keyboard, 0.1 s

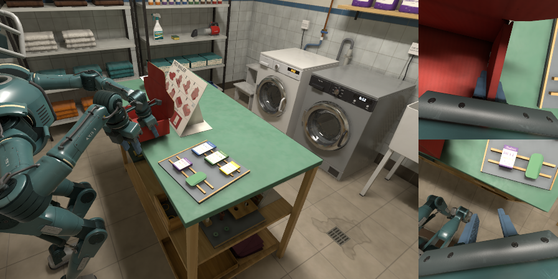R -246 507 663, 12 96 25, 93 -2 -37, 40. L -235 648 969, 26 95 16, 56 -1 -83, 9. Base. Camera 697, 2 57 82, 100 -4 0

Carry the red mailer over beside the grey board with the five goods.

L> a1 f11 w1 x9
